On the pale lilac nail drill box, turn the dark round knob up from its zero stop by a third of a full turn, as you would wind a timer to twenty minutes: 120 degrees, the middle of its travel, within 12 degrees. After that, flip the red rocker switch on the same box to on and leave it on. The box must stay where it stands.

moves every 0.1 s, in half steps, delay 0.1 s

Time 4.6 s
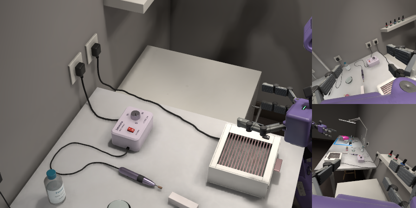C543 R573692651439523424422503563128e645753712 L559705466419518556558513580128e682718465

hold
L496506502498498496500
L489514505494496491500
L479524510490494486500
L471532514486492481500
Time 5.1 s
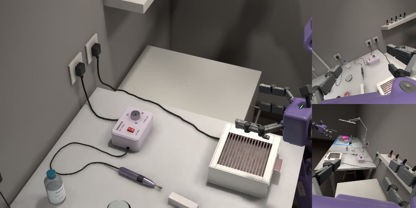C543 R573692651439523424422503563128e645753712 L557707467419523553557513581128e683716465

L465540515482488477500
L461544517479484474500
L459544518481482472500e475400490
L457542516481482472500e461408490
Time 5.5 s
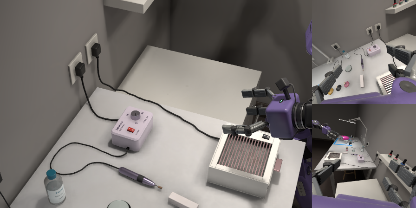C543 R573692651439523424422503563128e645753712 L548717471421547539550514585128e679695462

L455540515479480474500e450412492
L454538517479478474500e440410495
L452534520481476475500e426408498
L448532525480476476500e413432496
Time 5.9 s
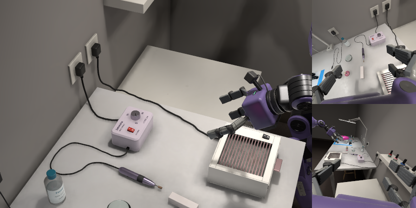C543 R573692651439523424422503563128e645753712 L538726475428567518540518590128e666676460

L443532529482474477500e403468489
L438530533483472479500e387492487
L429528539485470483500e371512489
L420526549487466486500e354536493
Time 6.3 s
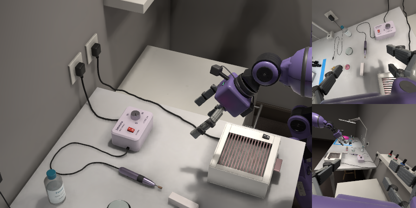C543 R573692651439523424422503563128e645753712 L524733482438579496525524594128e642673458

L416522558494468491500e351548504
L414520564501472496484e355548519
L421522572509476494500e370536529
L430526580518480488469e385514539
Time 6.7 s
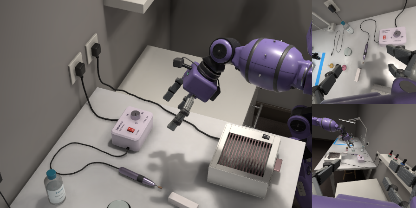C543 R573692651439523424422503563128e645753712 L506738496446582484505523597128e611682461

L442530579521482483500
L455534576520482478460
L463536571521484473463
L468534568519484472465
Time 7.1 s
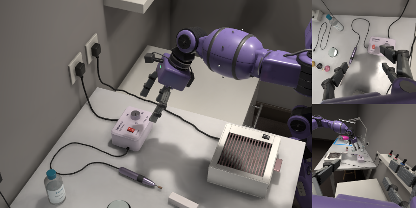C543 R573692651439523424422503563128e645753712 L495745512462592491494507600081e589680473

L473536564516484470500
L476538563513482468479
L476540559511482471500
L476542556508482474500
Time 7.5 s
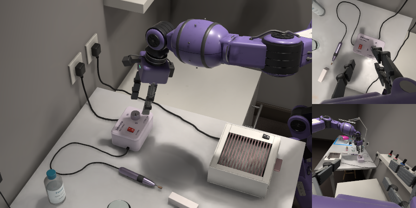C543 R573692651439523424422503563128e645753712 L489754526485599498481500598050e572678490

L479544544506486477500
L483542535504490483500
L487536522501494491500
L492528512501498496500
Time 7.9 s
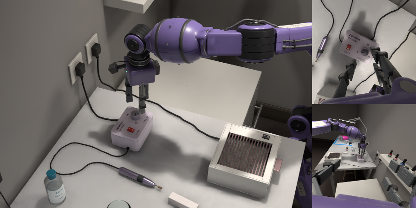C543 R573692651439523424422503563128e645753712 L485763534499600500473500596050e562681504

L497518505
L499508502
hold
hold
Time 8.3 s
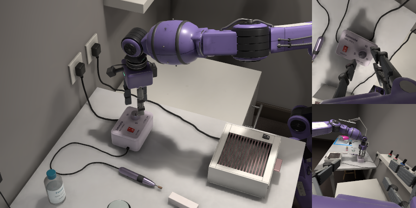C543 R573692651439523424422503563128e645753712 L485765535500600500473500596050e561682506

L501508498
L503518499
L503524499e497496508
L502526501500500500494
L501522503
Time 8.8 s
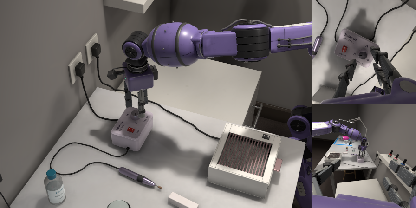C543 R573692651439523424422503563128e645753712 L485769535500600500473500596050e561682507

L500520500498500499486
L500514500
L500510500500500500476
L500506500
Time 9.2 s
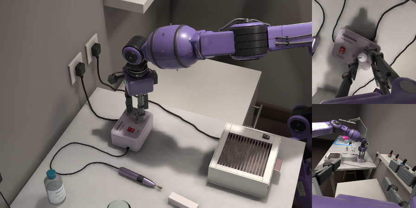C543 R573692651439523424422503563128e645753712 L485773535500600500473500596034e560684508

L499506502
hold
L499508502
L500508500500508500500
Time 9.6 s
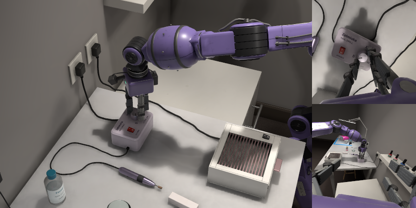C543 R573692651439523424422503563128e645753712 L485773535500600500473500596031e560684508

L500508500500518500500
L499508497500530500500
L499508497501536498500
L499508497501540498500
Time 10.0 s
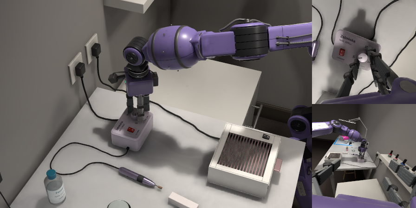C543 R573692651439523424422503563128e645753712 L486773534500600499489501599031e560684507

L499508497500540500500
L499508497500540500500
L498508496501540498500
L497508498501540498500
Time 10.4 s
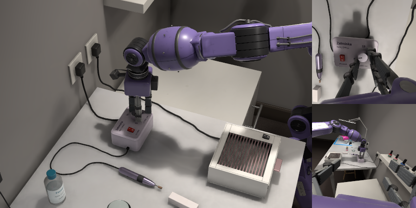C543 R573692651439523424422503563128e645753712 L486773533500600500514501599031e561684507

L497508498500540500500
L497508498500540500500
L497508498500540500500
L497508498500538500500
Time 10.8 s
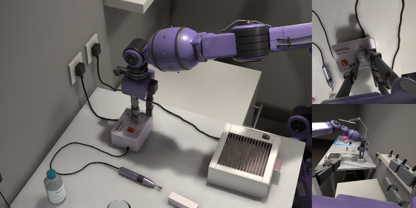C543 R573692651439523424422503563128e645753712 L485773532500600500545500589031e561684507

L497508498500538500500
L496508499501540498500e498496510
L496508499501540498500
L496508499500540500500
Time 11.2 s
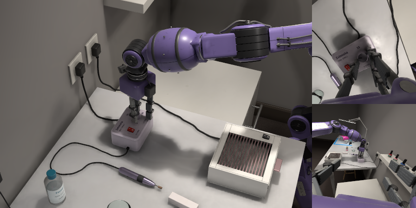C543 R573692651439523424422503563128e645753712 L485773531500600500569500573031e560683507

L496508499500540500500
L496508499500540500500
L494508501498540499500
L494508501498540499500
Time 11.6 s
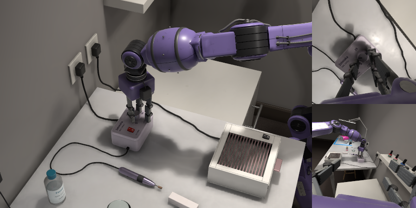C543 R573692651439523424422503563128e645753712 L484773531500600500587500550031e560684508

L494508501500540500500
L494508501500540500500
L494508501500538500500
L495508504500538500500
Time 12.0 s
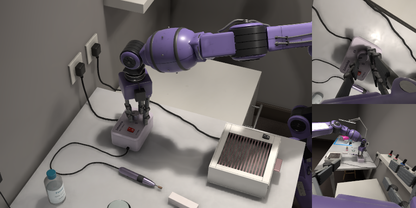C543 R573692651439523424422503563128e645753712 L483773530500600500597500523031e560684509

L495508504500540500500
L495508504500540500500
L495508504500540500500
L495508504500536500500
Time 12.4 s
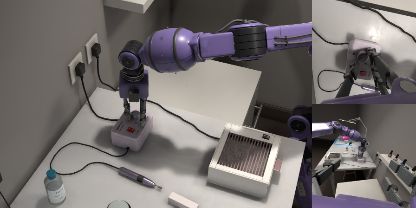C543 R573692651439523424422503563128e645753712 L482773530500600500600500494031e559685509

L497508505500530500500
L498508503498520499500
L498508503498512499500
L499508504500506500500
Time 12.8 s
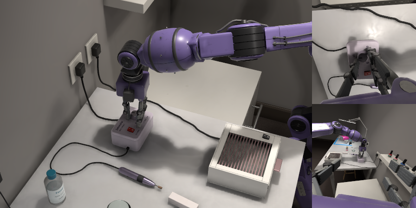C543 R573692651439523424422503563128e645753712 L481773530500600500597500477031e559685510

hold
hold
L499508504500502500513
hold
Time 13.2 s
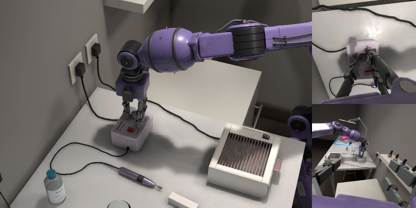C543 R573692651439523424422503563128e645753712 L481773530500600500597500474031e559686510

hold
hold
hold
L500504500
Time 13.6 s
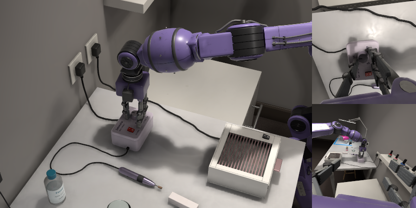C543 R573692651439523424422503563128e645753712 L481774531500600500597500474042e559686510

L501500498
L501490498
L499474497499500502500
L498460496496504509500
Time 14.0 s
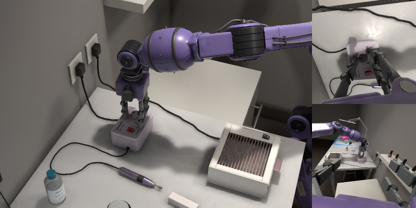C543 R573692651439523424422503563128e645753712 L481771530499600500596500474044e559684509

L493452493491510516488
L488458482487514522500
L483470471485516526476
L480482466485516526500
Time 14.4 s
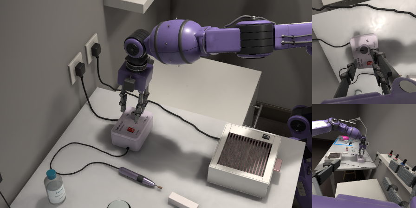C543 R573692651439523424422503563128e645753712 L479763527483598491592513464041e564678502

L480488466483516525500
L480496466480516525500
L481500467480516525500
L484508470480514525500
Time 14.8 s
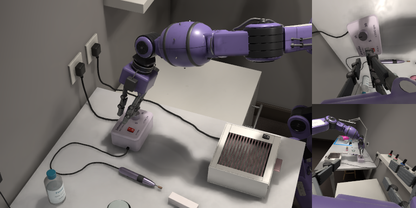C543 R573692651439523424422503563128e645753712 L474761519463591481584523450020e568677496

L485516475481514524500
L492526487486510517500
L499530494490506510500
L501528498
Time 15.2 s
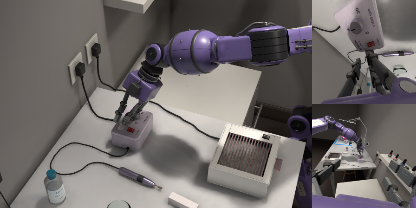C543 R573692651439523424422503563128e645753712 L473766516450583475576528441020e569677495

L500522500
L500518500500500500500
L500518500
hold
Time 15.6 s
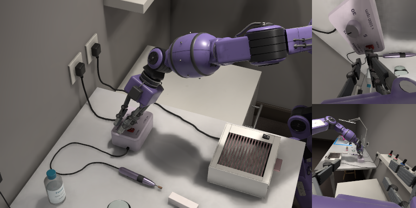C543 R573692651439523424422503563128e645753712 L473768516449582475575528441020e569678495

hold
hold
hold
L499500502
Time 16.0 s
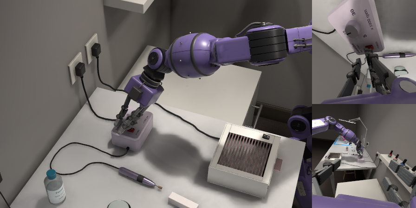C543 R573692651439523424422503563128e645753712 L473769516450583475576528441019e569678495

L499482502500500500520
L503454502
L510430502502500501540
L519420504
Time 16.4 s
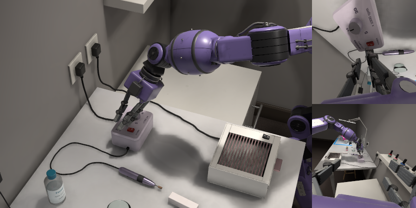C543 R573692651440523424422503563128e644753712 L474760516449583475575528441024e572676492

L528420505500500500540
L534428507498498499540
L536438508498498499522
L531456507500500500500
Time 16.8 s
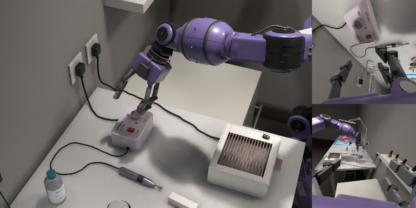C543 R573692651440523424422503563128e645753712 L481744518449582475576528441080e578675485

L521474505
L509490501
hold
hold
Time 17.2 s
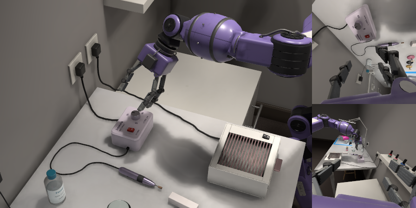C543 R573692651439523424422503563128e645753712 L483740518449582475575529441080e580675482

hold
L501500498
hold
hold
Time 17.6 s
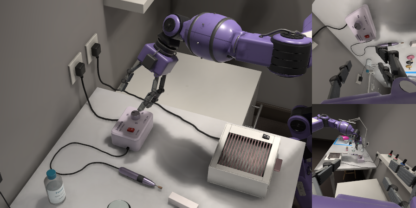C543 R573692651439523424422503563128e645753712 L484740518449582475575528441080e580676482

hold
hold
hold
hold
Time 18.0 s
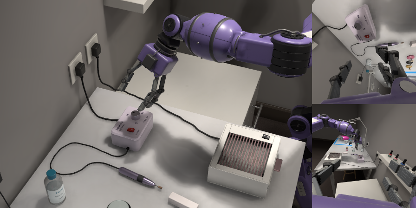C543 R573692651439523424422503563128e645753712 L484740518449582475575528441080e580676482

hold
hold
hold
hold
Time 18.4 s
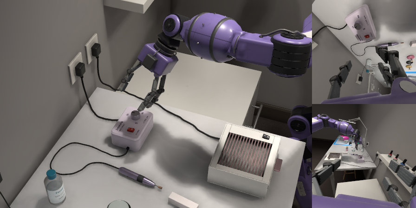C543 R573692651439523424422503563128e645753712 L484740518449582475575528441080e580676482

hold
hold
hold
hold
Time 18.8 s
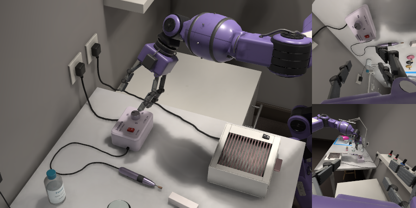C543 R573692651439523424422503563128e645753712 L484740518449582475575528441080e580676482

hold
hold
hold
hold
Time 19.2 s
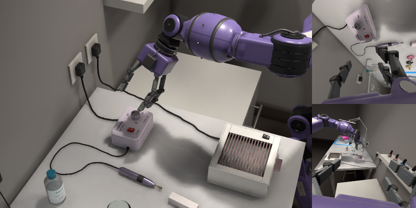C543 R573692651439523424422503563128e645753712 L484740518449582475575528441080e580676482

done
